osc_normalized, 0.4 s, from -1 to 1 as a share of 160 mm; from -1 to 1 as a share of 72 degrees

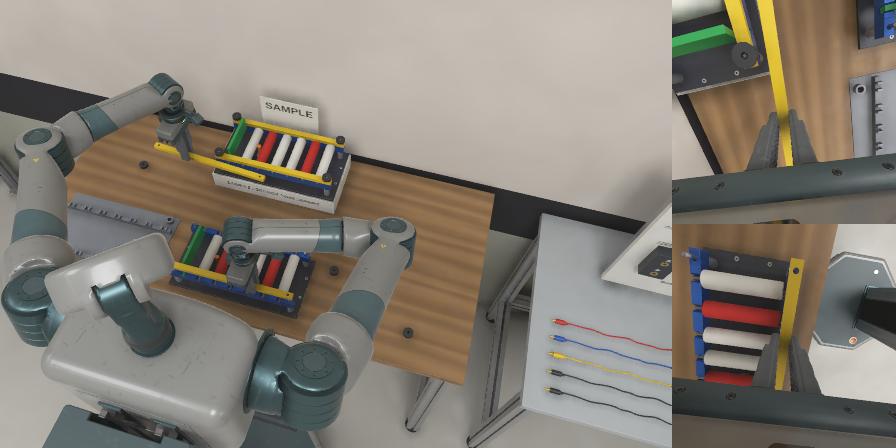R 388 33 911, 0 0 -100, -100 -1 0, 15. L 723 361 936, 0 0 -100, -100 7 0, 15. Base. Camera -144 -332 2235, 50 13 -86, 28 -96 1

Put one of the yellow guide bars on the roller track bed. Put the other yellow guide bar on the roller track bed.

[0.009, 0.004, -0.110, 0.000, 0.000, 0.000, 1.00, 0.000, 0.000, 0.000, 0.000, 0.000, 0.000, 1.00, 0.000, 0.000, 0.000]
